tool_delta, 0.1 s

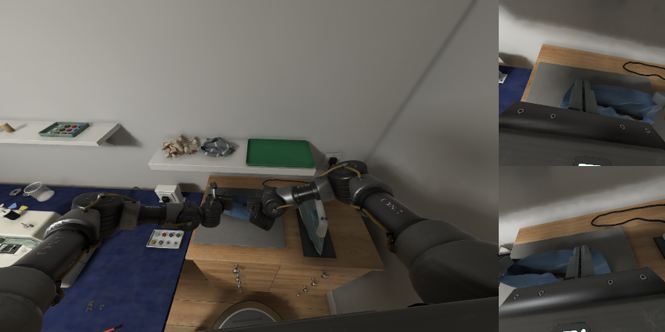R 44 666 457, -1 57 82, 100 0 1, 2. L -116 666 469, 11 57 81, 99 1 -14, 2. Base. Head -5 45. Camera 1645, 0 71 71, 100 0 0

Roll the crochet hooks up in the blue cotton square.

R497499488500501500501 L498500488500501499501 B500500500
